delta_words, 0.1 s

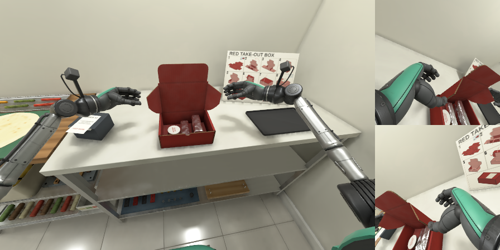R 184 267 513, -94 33 0, 1 2 100, 59, tips 15 10 125, 21 84 125, 4 83 125, -13 83 122, -28 85 110. L -196 267 457, 91 32 26, 29 -2 -96, 59, tips 15 -10 125, 21 -84 125, 4 -84 125, -12 -84 122, -27 -86 109. Base. Head -8 35. Camera 445, 1 66 75, 100 -2 0

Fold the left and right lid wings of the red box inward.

R left 8 away 27 ccw 7 tipleft 4 open 1t501500499i500500500m500500500r500500500l500500500 L left 1 away 30 tipaway 1 cw 7 tipright 4 close 1t500499500i500499500m500500500r500500500 B500500500
